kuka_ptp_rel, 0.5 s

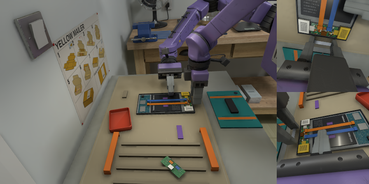R joints 112 43 46 102 17 -42 86, 495 -36 46, -1 89 -45, 100 2 0, 0. L joints 151 -11 37 107 -1 -51 62, 406 -4 41, 1 0 -100, 1 -100 0, 43. Torso joints 660. Base. Camera 522 568 449, 14 -82 -55, -99 -10 -10

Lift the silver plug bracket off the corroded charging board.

R: PTP_REL {A1 0.12, A2 0.07, A3 -0.02, A4 0.04, A5 -0.03, A6 -0.06, A7 0.08}
L: PTP_REL {A1 -0.58, A2 0.86, A3 0.81, A4 1.27, A5 -2.45, A6 1.53, A7 1.56}
L: GRIP(58.0)
